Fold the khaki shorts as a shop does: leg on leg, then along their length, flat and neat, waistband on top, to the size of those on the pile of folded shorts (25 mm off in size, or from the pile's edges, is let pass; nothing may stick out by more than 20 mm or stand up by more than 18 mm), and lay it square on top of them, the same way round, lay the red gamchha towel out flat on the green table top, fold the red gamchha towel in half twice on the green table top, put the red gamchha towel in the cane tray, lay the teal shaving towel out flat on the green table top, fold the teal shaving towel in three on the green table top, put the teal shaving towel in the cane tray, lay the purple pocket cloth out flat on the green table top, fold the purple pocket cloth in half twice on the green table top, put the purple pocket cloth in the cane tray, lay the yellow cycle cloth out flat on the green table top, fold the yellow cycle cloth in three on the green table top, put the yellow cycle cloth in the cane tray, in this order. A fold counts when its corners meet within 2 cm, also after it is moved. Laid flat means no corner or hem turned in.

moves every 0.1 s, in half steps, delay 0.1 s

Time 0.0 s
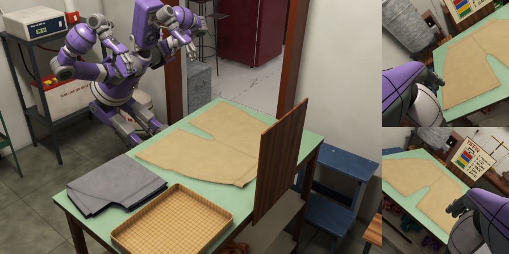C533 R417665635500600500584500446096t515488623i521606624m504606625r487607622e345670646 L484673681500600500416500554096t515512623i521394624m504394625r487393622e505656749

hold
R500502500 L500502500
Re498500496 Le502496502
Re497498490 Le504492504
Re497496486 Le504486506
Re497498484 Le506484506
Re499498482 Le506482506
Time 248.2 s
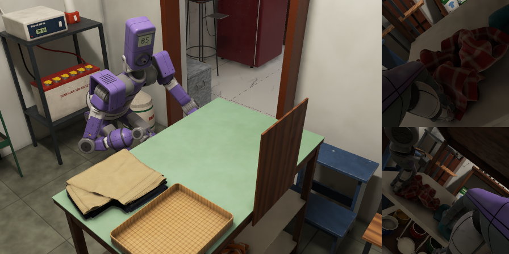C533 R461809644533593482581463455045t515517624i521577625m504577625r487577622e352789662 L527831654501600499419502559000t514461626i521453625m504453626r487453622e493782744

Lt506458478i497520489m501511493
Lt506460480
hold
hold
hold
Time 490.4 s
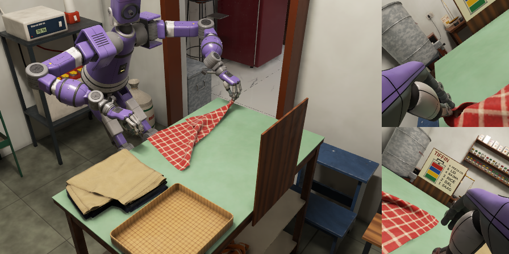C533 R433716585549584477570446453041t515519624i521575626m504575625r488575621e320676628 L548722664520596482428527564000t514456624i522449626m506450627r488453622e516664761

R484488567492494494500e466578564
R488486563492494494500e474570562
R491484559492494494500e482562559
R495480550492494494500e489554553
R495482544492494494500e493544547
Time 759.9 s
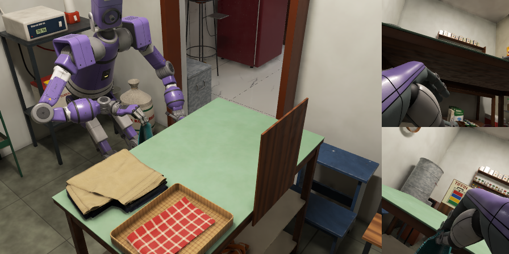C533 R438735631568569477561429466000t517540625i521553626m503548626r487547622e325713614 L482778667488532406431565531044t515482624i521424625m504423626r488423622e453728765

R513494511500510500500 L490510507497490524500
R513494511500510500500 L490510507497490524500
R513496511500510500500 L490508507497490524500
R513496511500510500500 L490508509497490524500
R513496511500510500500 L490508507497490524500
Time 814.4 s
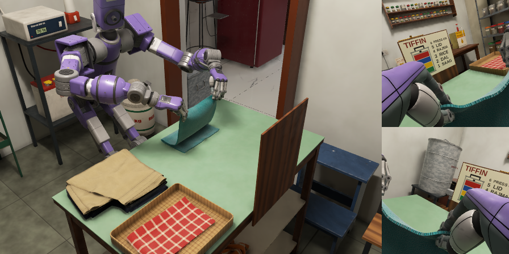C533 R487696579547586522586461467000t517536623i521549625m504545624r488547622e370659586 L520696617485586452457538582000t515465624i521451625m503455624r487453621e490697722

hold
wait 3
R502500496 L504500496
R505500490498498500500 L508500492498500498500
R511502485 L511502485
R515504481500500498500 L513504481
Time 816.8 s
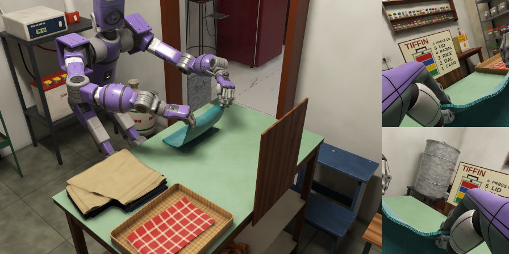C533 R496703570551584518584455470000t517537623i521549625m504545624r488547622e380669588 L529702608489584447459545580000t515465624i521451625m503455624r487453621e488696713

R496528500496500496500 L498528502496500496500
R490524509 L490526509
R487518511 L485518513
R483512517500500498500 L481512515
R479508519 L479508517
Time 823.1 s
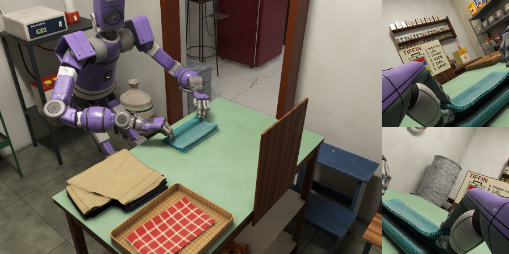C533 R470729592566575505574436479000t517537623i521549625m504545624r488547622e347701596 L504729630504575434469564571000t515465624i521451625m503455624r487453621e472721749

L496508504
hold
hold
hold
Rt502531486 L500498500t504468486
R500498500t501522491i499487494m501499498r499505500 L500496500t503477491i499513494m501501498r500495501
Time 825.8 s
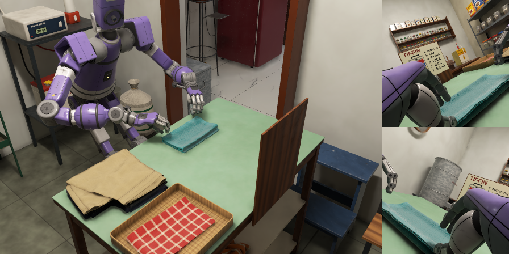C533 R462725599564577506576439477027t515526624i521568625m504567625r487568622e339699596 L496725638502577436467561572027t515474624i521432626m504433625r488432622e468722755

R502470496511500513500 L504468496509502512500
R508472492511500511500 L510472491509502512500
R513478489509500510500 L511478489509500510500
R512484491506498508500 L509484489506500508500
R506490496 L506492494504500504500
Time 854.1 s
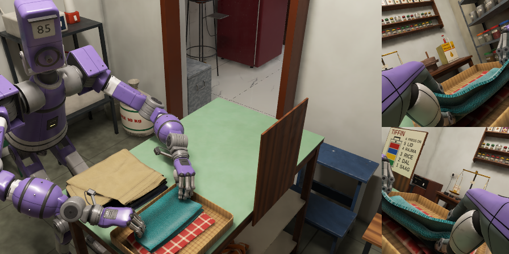C533 R452728456558581511580446473003t515531624i522550626m503547626r487548622e335679467 L484728492496580441463554576004t514470624i522451625m504451626r488453622e449705607

R496504504 L496504504
R498502502
hold
hold
hold
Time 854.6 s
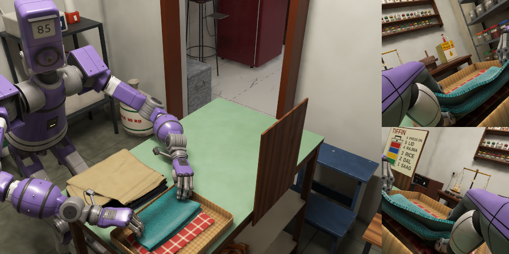C533 R451729456558581512580446473003t515531624i522550626m503547626r487548622e335679467 L483729492496581441463553576004t514470624i522451625m504452626r488453622e449705608

R500498498500500502500t504534486i497477489 L502498500t505463485m501512493
R502498498502500502500t502526491i498486494m501496496r500505500 L502498498502500502500t504472490i498512494m500505495r499495500
R502496498502500502500t501508498i500506500m500512501r500510500 L504496498t502491497i499495499m500489500r500490500
R502496498502500502500t500496500i500517500m500518499r499519500 L504496498502500502500t501504500i500484501m500480501r499481500
R502496498t500493500i499517500m501514499r500514500 Lt501507500i500483500m501484499r500486500
R502496500500500502500t499491501i499516498m502514498r501508499 L502498498502500502500t501510501i500484499m501488498r501492499
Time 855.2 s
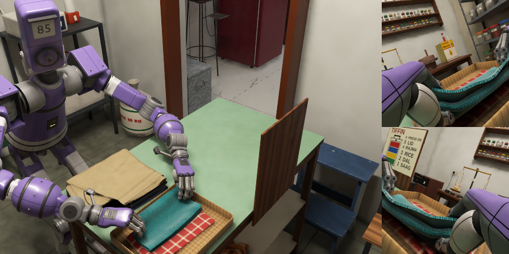C533 R451729456557581513581448472014t515531624i522560626m503561626r487561622e337676467 L483728492495581442462552577015t515469624i521440626m504437627r487439622e450704607

R502496500502500502500i499507499m501506500r501505500 L502496498t500505500i500492499m500496498r501494500
R502498500t500499500i500501499 L502496498502502502500t500501500i500498500m500499500
R502496498500500502500i500498501 L500498498i500502500
R502498498500500502500m500499500 L500498498502500502500r500499500
Lm500501500
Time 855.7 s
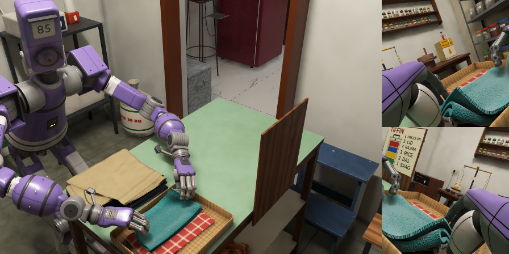C533 R452728455556582513581449472029t515525624i521569625m504569625r488568622e338673467 L484728492493582443462551578030t515475624i521431625m504431625r488431622e450703606

L500498500
hold
hold
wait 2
R494498504 L496498504
R488494507502500502500 L492496508e505494514
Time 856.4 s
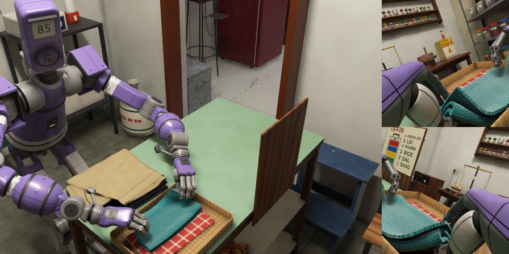C533 R452728455555582513582449472029t515525624i521569626m504569625r488568622e338673467 L484728492493582444462550578029t515475624i521431625m504432625r488431622e450703606

R483490509 L487492515500500502500
R481488513502500502500 L485488521502500502500
R477488513502500502500 L485486523502500504500
R477484511502500502500 L487482521502500502500
R477482511502500502500 L485482521502500502500
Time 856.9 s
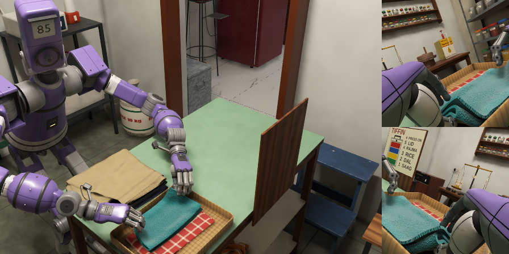C533 R447725458554583515582451471029t515525624i521569626m504569625r488568622e331673466 L480725496492583444461549578029t515475624i521431625m504432625r488431622e451702613

R479482511502498502500 L485482521502500502500
R477482509 L487482521
R477480509 L489482521
R479482509 L489480519
R481480509 L489478519
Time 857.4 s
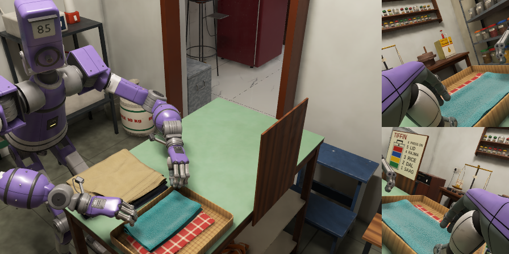C533 R441720461553583516583452471029t515525624i521569626m504569625r488568622e324671465 L477720501491583445460548579029t515475624i521431625m504432625r488431622e452701619

R485476509502500502500 L491478515502500502500
R486474507502500504500 L491476513502500504500
R488472505502500504500 L493472510502502504500
R488472505502500504500 L493470510502502504500
R490472505504500504500 L494470508502500504500
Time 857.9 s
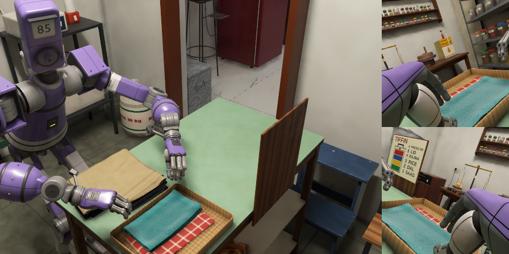C533 R437714463552584517584454470029t515525624i521569626m504569625r488568622e320665464 L475714505489584447460545580029t515475624i521431625m504432625r488431622e453698622

R494472504504500504500 L496470506504500504500
R496470502504500504500 L498470504504500504500
R496470502502500504500 L498470504504500504500
R496470500502500504500e500462504 L498470504504500504500e504492498
R498470500504500506500e500472502 L500470502504500506500e510480495
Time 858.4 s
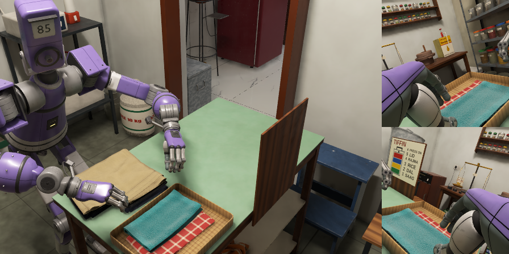C533 R435706463549585519585458468029t515525624i521569626m504569625r488568622e320655465 L474706507487585449458541581029t515475624i521431625m504432625r488431622e455695621

R500474500 L500474500
R500482502502500504500 L500482500502500502500
L500490500
L500496500
hold
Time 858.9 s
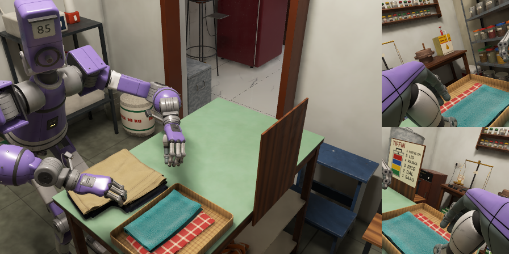C533 R435701464546586521586461467029t515525624i521569626m504569625r488568622e320653465 L474701507485586451457539582029t515475624i521431625m504432625r488431622e456692620

R500500500
hold
B499502500
B498504500
B496507500
B495510500
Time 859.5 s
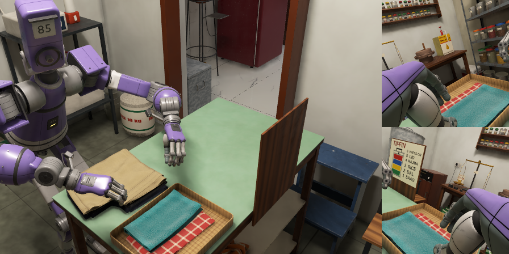C533 R436701465546586521586461467029t515525624i521569626m504569625r488568622e320653466 L474701509485586451457539582029t515475624i521431625m504432625r488431622e456692622

B493514500
B492517500
B490520500
B489522500
B488524500
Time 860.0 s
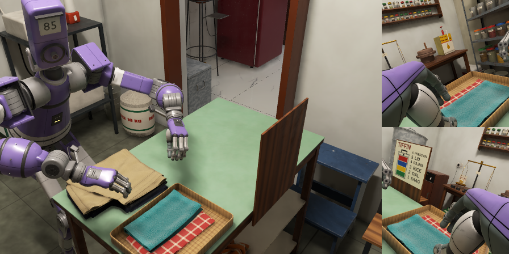C533 R438701475546586521586461467029t515525624i521569626m504569625r488568622e322653476 L477701518485586451457539582029t515475624i521431625m504432625r488431622e459692632

B487527500
B486529500
B484532500
B483533500
B482535500
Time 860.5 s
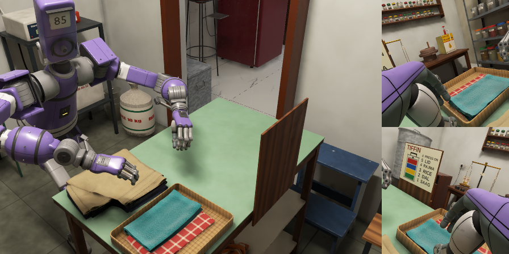C533 R442701491546586521586461467029t515525624i521569626m504569625r488568622e327653493 L481701535485586451457539582029t515475624i521431625m504432625r488431622e463692648

B482537499
R500500500 B481539499
B480540500
B479541500
B479541500
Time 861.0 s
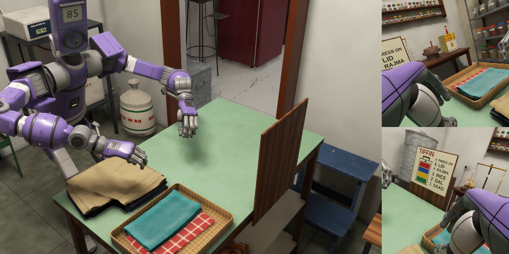C533 R448701513546586521586461467029t515525624i521569626m504569625r488568622e332653514 L486701557485586451458539582029t515475624i521431625m504432625r488431622e469692670

B480541500
B480541500
B480541500
B479542500
B479542500
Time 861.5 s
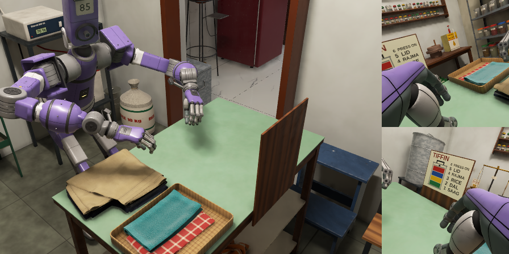C533 R454701536546586521586461467029t515525624i521569626m504569625r488568622e338653537 L493701579485586451458539582029t515475624i521431625m504432625r488431622e475692693

B479541500
B480539500
B481538500
B482537500
B483536500
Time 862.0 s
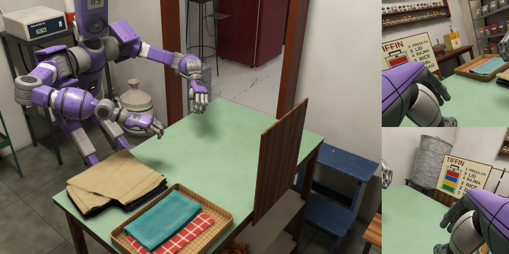C533 R460701558546586521586461467029t515525624i521569626m504569625r488568622e344653559 L498701602485586451458539582029t515475624i521431625m504432625r488431622e481692715

B483533499
B484531499
B485529500
B486528500
B488525500
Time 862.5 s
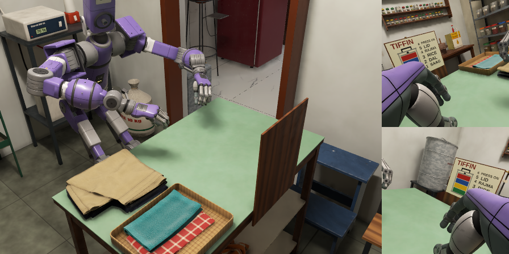C533 R464701575546586521586461467029t515525624i521569626m504569625r488568622e349653577 L503701619485586451458539582029t515475624i521431625m504432625r488431622e486692732

B489522500
B491519500
B492517500
B493514500
B494511500
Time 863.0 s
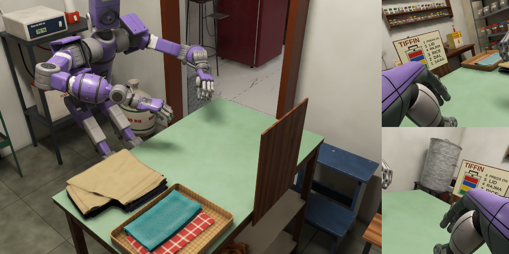C533 R467701586546586521586461467029t515525624i521569626m504569625r488568622e351653587 L506701629485586451458539582029t515475624i521431625m504432625r488431622e488692743

B496507500
B498504500
hold
hold
hold
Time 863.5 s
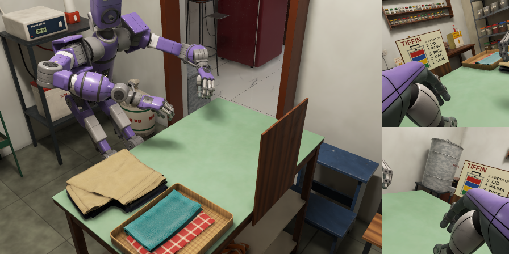C533 R468701588546586521586461467029t515525624i521569626m504569625r488568622e352653590 L506701631485586451458539582029t515475624i521431625m504432625r488431622e489692745

hold
hold
R484504507498504500500 L487504511500500498500
R465510514496506502500 L473508522500498496500
R443516523492510502500 L456514533502498492500
R432522528490516503500 L442520540501498490500
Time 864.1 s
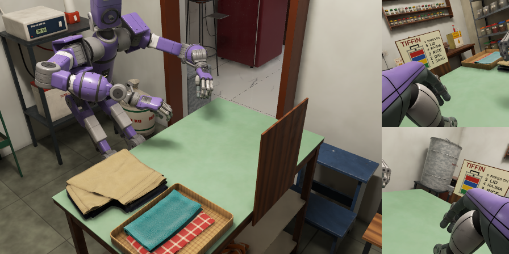C533 R463702590546587518586462465029t515525624i521569626m504569625r488568622e345656590 L503702634487586451458540581029t515475624i521431625m504432625r488431622e488693750

R426526528488518501500 L434528540501498488500
R428526528488518501500 L434530538501496488500
R431530526488516501500 L436532534501496490500
R433534526488516503500 L438536530501498490500
R433540526488516503500 L438540528501498488500
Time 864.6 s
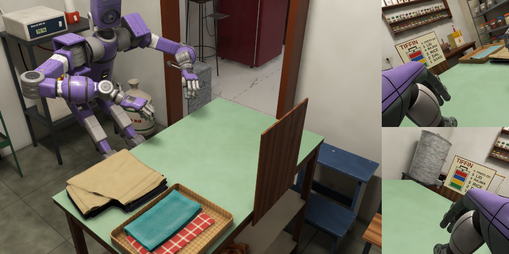C533 R444710596547588502580458457029t515525624i521569626m504569625r488568622e328666593 L487710644497587451460543581029t515475624i521431625m504432625r488431622e483698761

R434546528486518503500 L431546526503498488500
R436548528486518503500 L427548520503496488500
R439552526488518503500e483514511 L429552514501496488500
R449556517488518503500 L438554506501496488500
R461556510488518503500 L448558497501498488500e463550490
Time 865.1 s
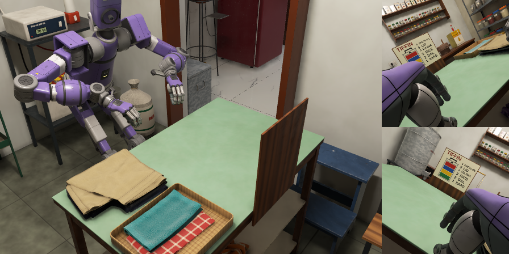C533 R428722603544589484573455449029t515525624i521569626m504569625r488568622e320671596 L470722650508588453462547580029t515475624i521431625m504432625r488431622e474710763

R470562506490514503500 L455562489501498490500e461550484
R478564499492510502500 L463566482502498492500e459548482
R482566495494508502500 L467566478502498494500e457546481
R484572495494508502500 L466570474502498494500e455546481
R488574495494508500500 L466572474500500494500
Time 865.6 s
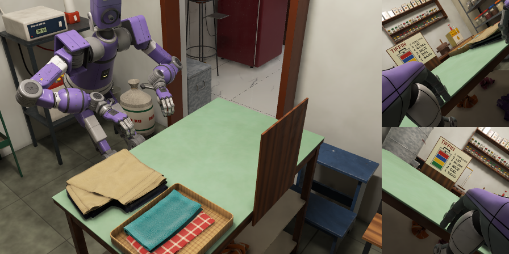C533 R421738603540588473568452445029t515525624i521569626m504569625r488568622e324679596 L459738646516587454464549580029t515475624i521431625m504432625r488431622e463723759

R490574495494508500500 L468574472500500494500
R492560496496508502500 L474562475
R496546498 L481546481502498498500
R498526498498502500500 L491526490
hold
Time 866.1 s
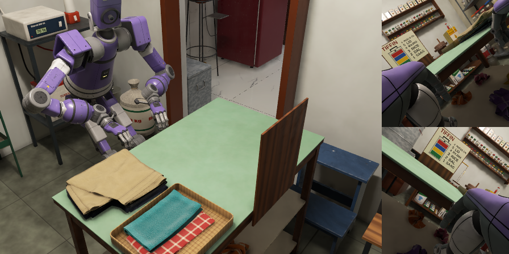C533 R419753602537587467565450443029t515525624i521569626m504568625r488568622e329687597 L453753640520587454465550580029t515475624i521431625m504432625r488431622e453730755

hold
hold
R500502500 L500502500
R500510500e492518504 L500510500e486516503
R500522502502500502500e483538511 L498522500e472534506
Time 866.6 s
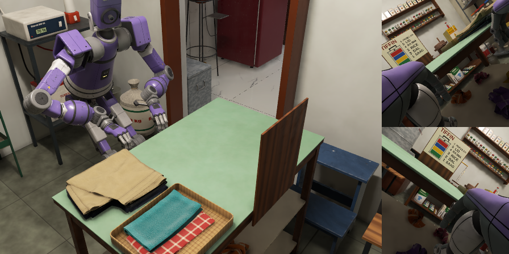C533 R419754601538586467565450443029t515525624i521569626m504569625r488568622e328688597 L453755640520587454465550579029t515475624i521431625m504432625r488431622e452731755

R498534500e477552513 L498534502e464548506
R498540500e481558513 L500540500e464554506
R500550500e483564513 L500550500e464556504
R500554500e487566515 L500554500500500500500e464554504
R500554500e489564513 L500554502e468552504
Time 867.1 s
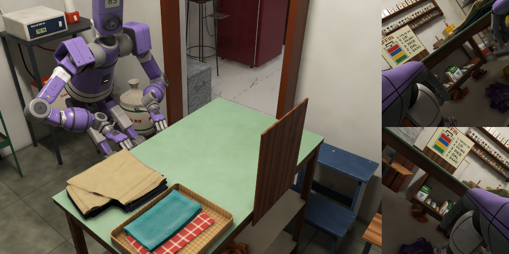C533 R418766602537587468565451442029t515525624i521569626m504568625r488568622e324703601 L452766640519587455465549580029t515475624i521431625m504432625r488431622e443745756

R500546500e492554508 L500546500e476548501
R500540500e494548504 L500540500e484546499
R500542500e494550504 L500542500e484548499
R500544500e492552506 L500544500e484548499
R500546500e494554506 L500546500e482548499
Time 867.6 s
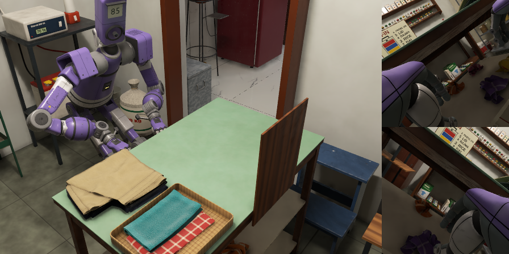C533 R418778602537587468565451442029t515525624i521569626m504568625r488568622e322717602 L452778640519587455465549580029t515475624i521431625m504432625r488431622e438757757

R500544500e494552506 L500544500e484548499
R500544500e494552504 L500544500e484548499
R500544500e494552506 L500544500e486548499
R500546500e494554504 L500546500e486548497
R502546500e496554504 L500546498e486550497
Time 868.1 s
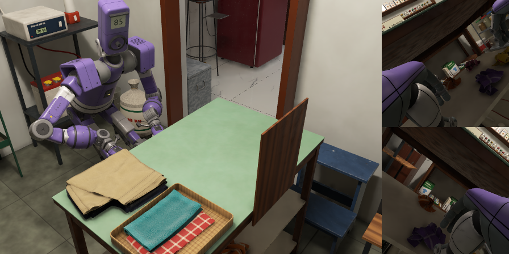C533 R418790602537587468565451442029t515525624i521569626m504568625r488568622e320730604 L452790640520587454465550580029t515475624i521431625m504432625r488431622e434770757

R502542500e496552504 L500542498e486548497
R500542500e494552504 L500542500e486548497
R500542500e494552504 L500542500e486548499
R500540500e494550504 L500540500e486548497
R500540500e494552504 L500540500e484548497
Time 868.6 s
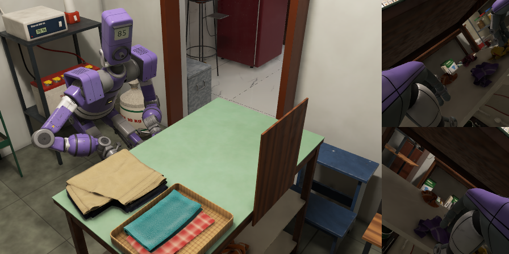C533 R418801602537587468565451442029t515525624i521569626m504568625r488568622e319744605 L452801640519587454465550580029t515475624i521431625m504432625r488431622e431782756

R500540500e492552508 L502540500e482548497
R500538500e490552509 L500538500e482548495
R500528500e490548507 L500528500e484548495
R500516500e489538511 L500518500e484534495
R500504500498500498500e489522515 L500504500e486514497
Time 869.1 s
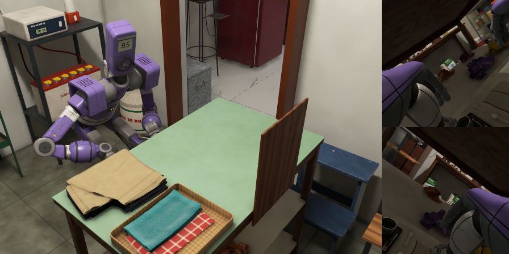C533 R418809601537587468565451442029t515525624i521569626m504568625r488568622e316756607 L453809640520587454465550580029t515475624i521431625m504432625r488431622e426794755

Re493510512 Le490500499
hold
hold
hold
R505506490500498498500t500497500i500503500m500503500r500504500 L500502500498502498500
R511512477500494498500t500491500i500508500m500509500r500509500 L502502498
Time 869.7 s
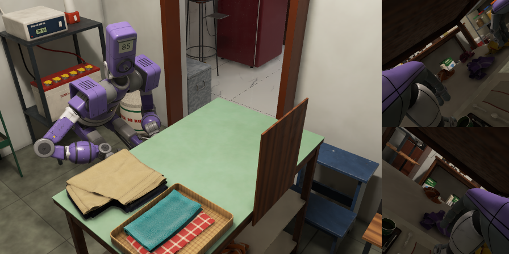C533 R419809601538586467565450443029t515525624i521569626m504569625r488568622e316757608 L453808640520587454465550579029t515475624i521431625m504432625r488431622e425794755

R516518465498492496500t500486500i500514500m500514500r500514500 L504504498498504500500
R522522459496488492500t500483500i500517500m500517500r500516500 L504504494496504500500
R527526456493486490500t500487500i500513500m500513500r500513500 L506506492496504498500
R527528456496486492500t500492500 L507508490496504498500
R528528458496488492500 L509508489496506498500
